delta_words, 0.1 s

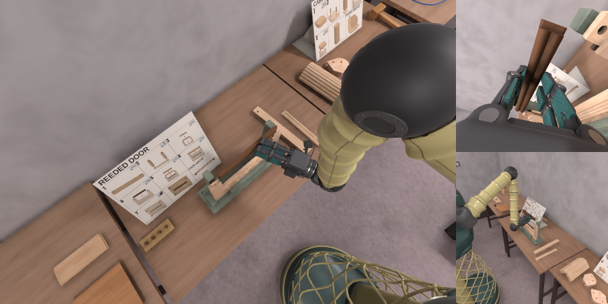R 99 663 291, -89 2 46, 5 100 5, 31. Base. Camera 952, -3 92 39, 100 3 0

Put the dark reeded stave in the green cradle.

R left 1 down 15 near 1 tipaway 0 close 31 B500500500
